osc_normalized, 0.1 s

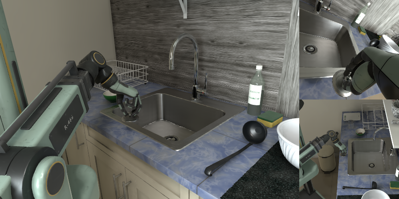R 206 470 277, 0 0 -100, 98 19 0, 12, tips 15 33 124, 24 59 125, 5 60 125, -10 42 56. Camera 340 -344 637, -6 93 -35, 100 5 -6

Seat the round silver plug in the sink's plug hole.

[0.000, 0.000, 0.000, 0.000, 0.000, 0.000, 1.00, 0.000, 0.000, 0.000, 0.000, 0.000, 0.000, 0.000, 0.000, 0.000, 0.000, 0.000, 0.000]
